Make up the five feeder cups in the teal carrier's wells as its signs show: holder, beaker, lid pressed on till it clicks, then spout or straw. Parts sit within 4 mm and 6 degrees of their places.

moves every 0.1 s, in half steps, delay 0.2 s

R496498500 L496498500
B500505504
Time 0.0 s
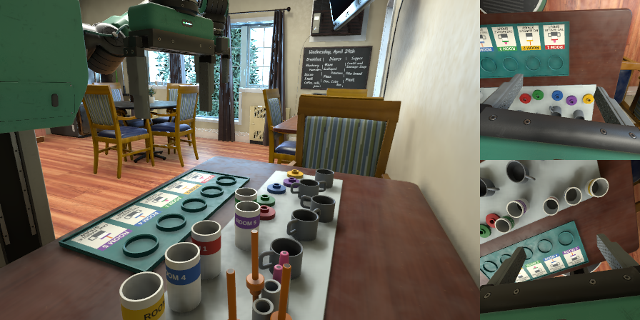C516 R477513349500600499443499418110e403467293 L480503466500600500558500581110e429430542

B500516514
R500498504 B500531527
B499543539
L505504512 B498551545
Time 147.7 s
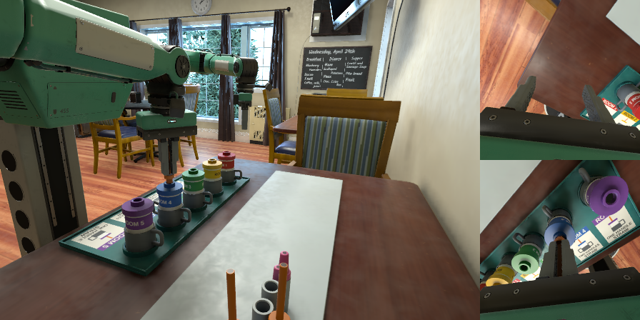C516 R462550388496600505419500442007e418481305 L506545510500600501499501400073e457481588

R496536498
R496532496
R496532498
hold
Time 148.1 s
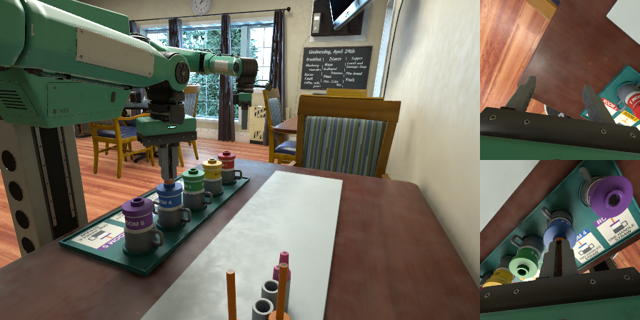C516 R462553388496600505419500442007e418483305 L506545510500600500499500400073e457481588

hold
R496532496
R496534496
R494540496
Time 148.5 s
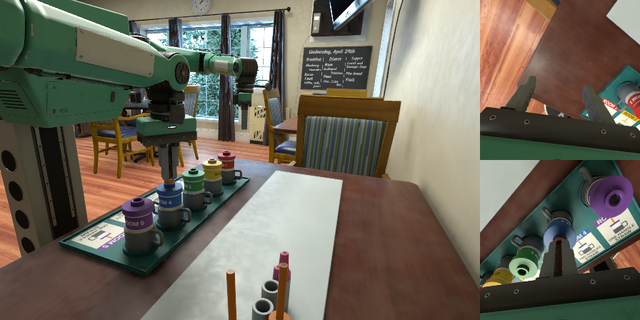C516 R462553388496600505419500442007e418483305 L506545510500600500499500400073e457481588

R494548496
hold
R494548494
hold
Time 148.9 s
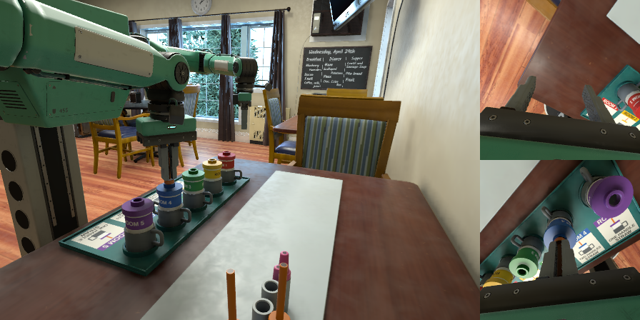C516 R462553388497600505419500442007e418483305 L506545510500600500499500400073e457481588

hold
R494524498
R496504498500500502515
R496500500
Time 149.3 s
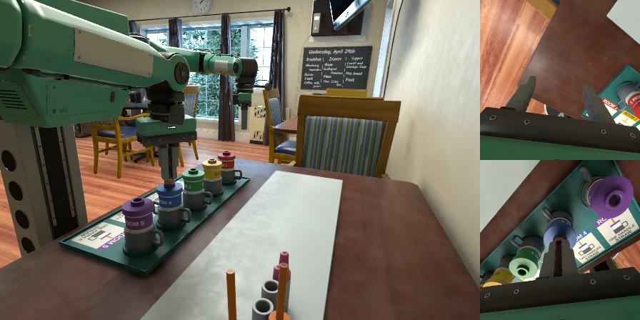C516 R462553388497600505419500442007e418483304 L506545510500600500499500400073e457481588

hold
hold
R496492500
R498470498
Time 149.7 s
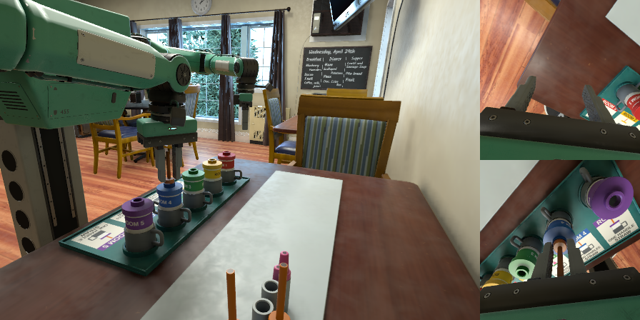C516 R462553387496600505419500442022e418483305 L506545510500600501499501400073e457481588

R498444498e498464500
R498422500
R498416496
R508438468
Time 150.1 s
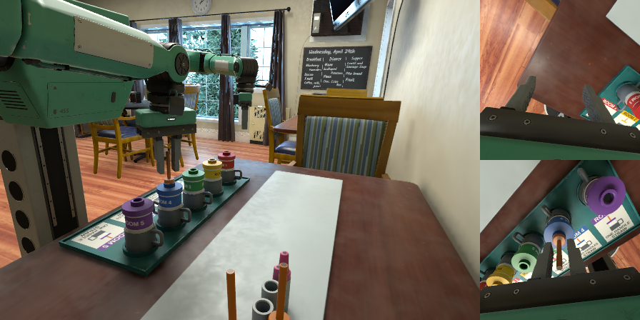C516 R462545387496600505419500442022e418477304 L506544510500600501499501400073e457480588

R522462435500500498507
R531482412498500498500
R535490400
R538494398
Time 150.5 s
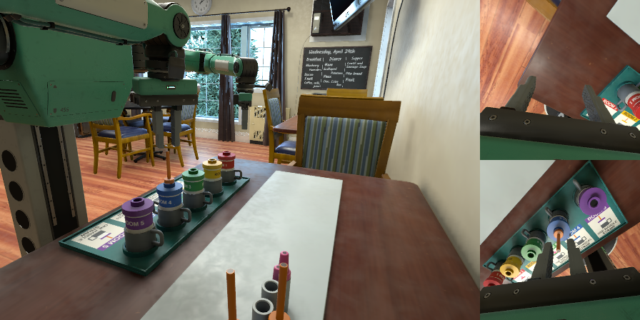C516 R465533378497600505419500442029e410473300 L506545510500600501499500400073e457480588

R540496398498500498500e467498484
R540496398
R538496398498500498500
R538498398496500498500
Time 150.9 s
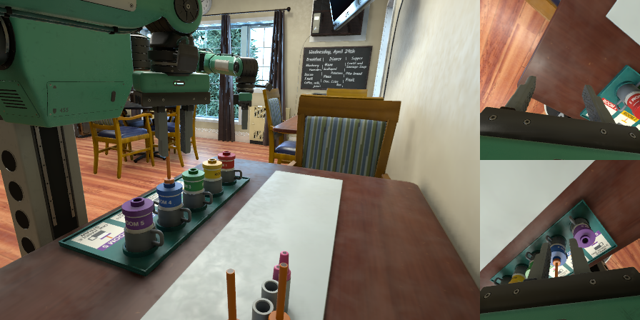C516 R474532356497600504419500442029e402473295 L506545510500600501499501400073e457481588

R538502398
R540502398498500498500
R539502400498500498500
R537504400e506502502
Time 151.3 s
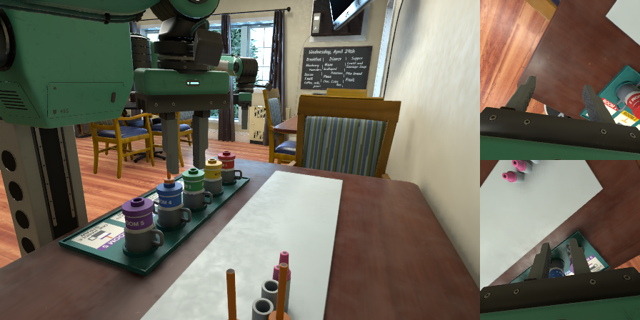C516 R483532334498600503419500442029e399474294 L506545510500600501499501400073e457481588

R537506400496500498500e516500507
R539510400e520502509 Le504500498
R537512408498500496500
R528516429
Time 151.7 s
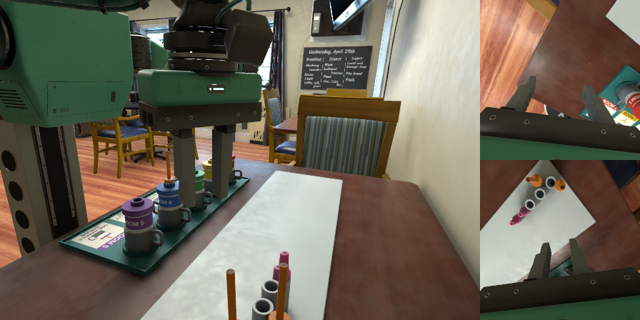C516 R492533311499600501419500441029e401475295 L506545510500600501499501400073e457481588

R514522457
R505514482
R500504496
hold
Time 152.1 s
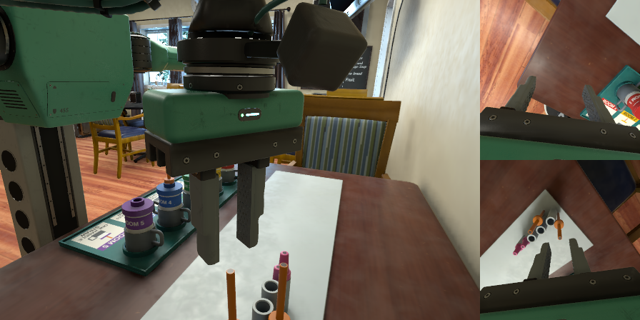C516 R497537298500600501419500441029e404477296 L506545510500600501499501400073e457481588

hold
hold
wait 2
R500498502
hold
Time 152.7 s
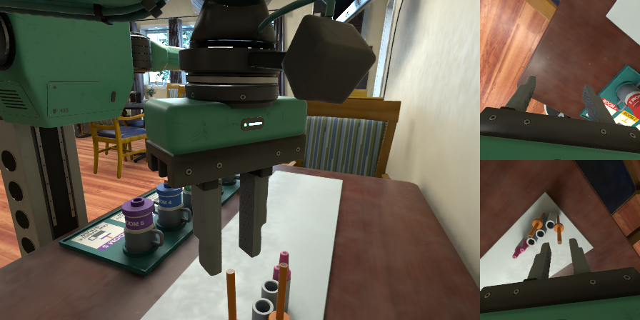C516 R497537298500600500419500441029e404477296 L506545510500600501499501400073e457481588

hold
hold
R498522500
R498546500
R498566498
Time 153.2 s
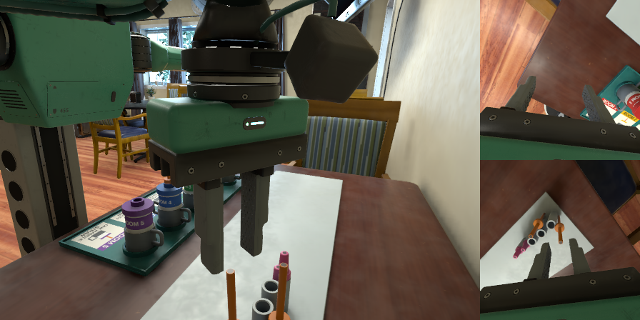C516 R498537298500600500419500441029e404477296 L506545510500600501499501400073e457481588

R498572500
R498562500
R498540500
R498518502
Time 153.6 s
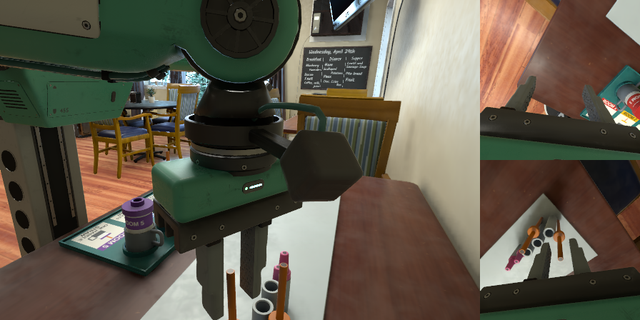C516 R498552298500600500419500441029e405484297 L506545510500600501499501400073e457481588

hold
R498498500
R498498500498500500477
hold
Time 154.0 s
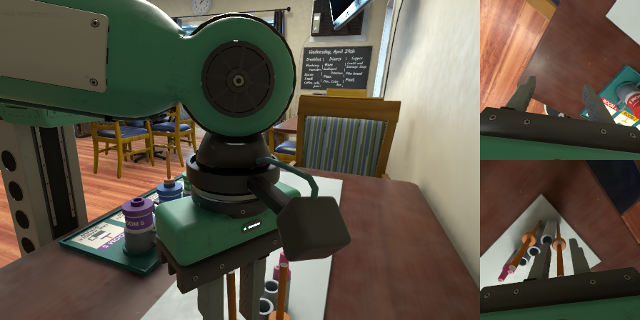C516 R498556298500600500419500441029e405485297 L506545510500600501499501400073e457481589

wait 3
R498498500500500500497
hold
hold
R496472500
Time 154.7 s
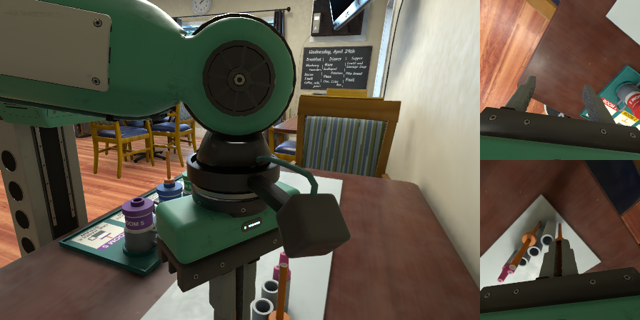C516 R498556298500600500419500441007e405485297 L506545510500600501499501400073e457481589

R496442500
R498414500
R496404502
R494408504e496460500
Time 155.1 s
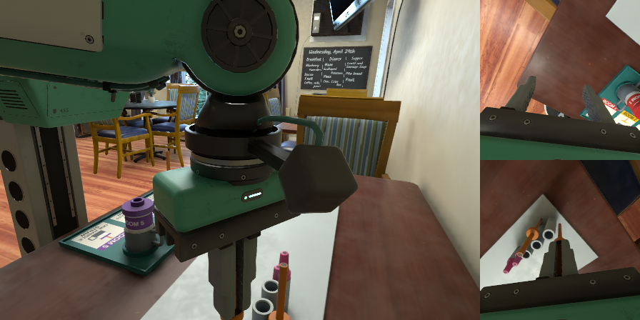C516 R498545298500600499419500441007e404480296 L506545510500600501499501400073e457481589

R487424513e498464500
R470446538e480474493
R452468568
R442476581
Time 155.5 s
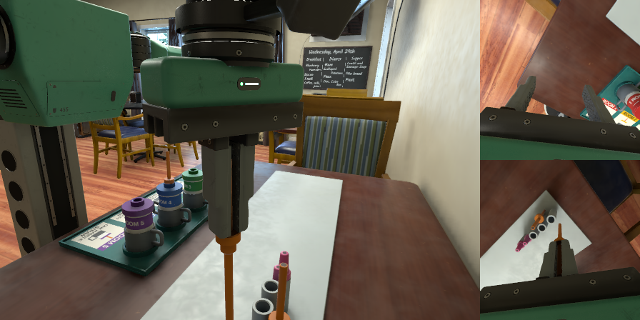C516 R495529302500600499419500442007e401473295 L506545510500600501499501400073e457481588

R437482585
R439484587
R439488589
R437490591e482490495
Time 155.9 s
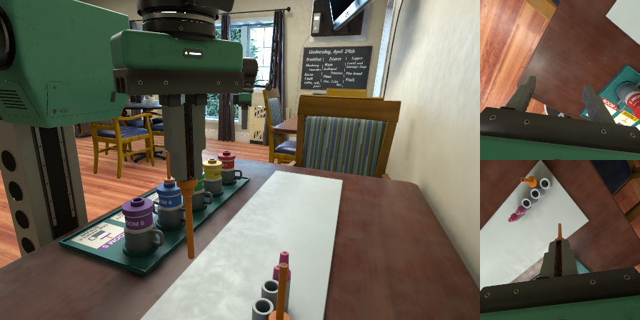C516 R482525320501600499419500442007e393471292 L506545510500600501499501400073e457481589

R437490589
R437492589
R437494589
R437496589
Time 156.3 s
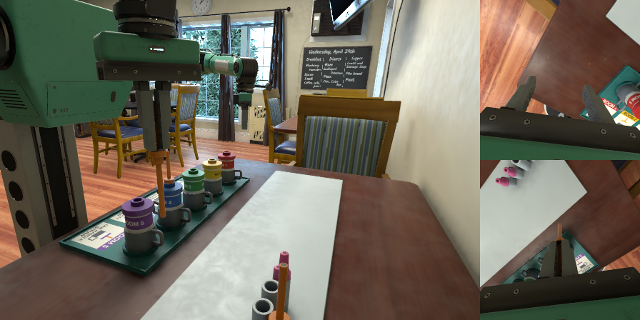C516 R469523340501600500419500442007e389469291 L506545510500600501499501400073e457481588

R439498589e514488507
R441502587
R446508579
R463518552
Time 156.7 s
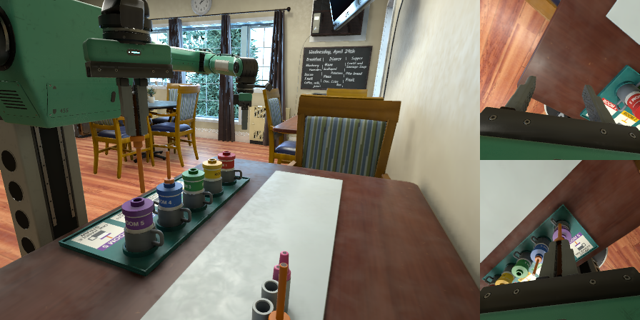C516 R456522359500600500419500442007e391467292 L506545510500600501499501400073e457481588

R483526525
R492520508
hold
hold
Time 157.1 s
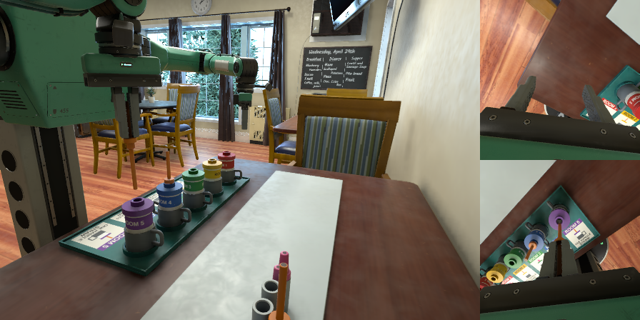C516 R451527366500600500419500442007e394469292 L506545510500600501499501400073e457481588

hold
R504508498502500504500
R508522494504500506500
R506536494504500504500
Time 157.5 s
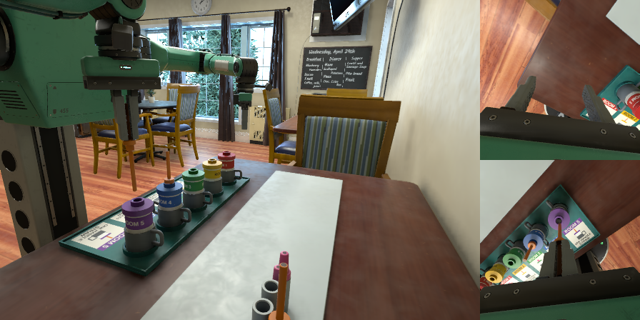C516 R452527366499600501419500442007e394470293 L506545510500600501499501400073e457481588

R502548498
R498564500
R498574500e506530500
R498562498
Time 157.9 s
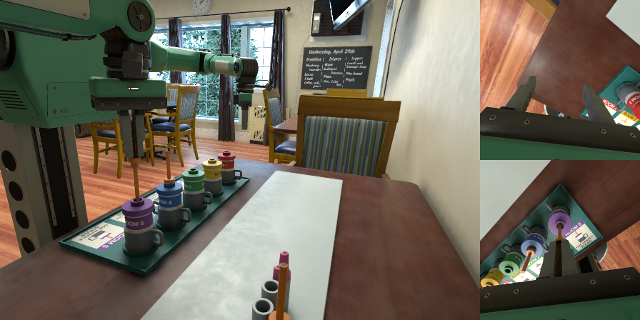C516 R453538366497600502419499442007e396475292 L506545510500600501499501400073e457481588

R498544500
R498522500
hold
hold
